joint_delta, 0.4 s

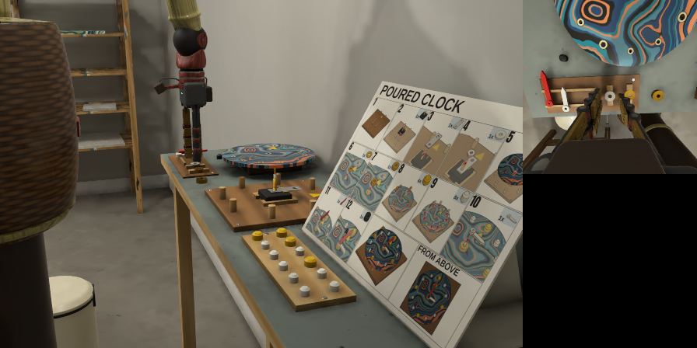R joints -35 45 36 83 0 16 36, 479 311 49, 0 0 -100, -2 -100 0, 33. Torso joints 472. Base. Camera 200 -1029 369, 31 91 -27, 95 -32 -1

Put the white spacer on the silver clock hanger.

R500518502488499493501483 B500500500
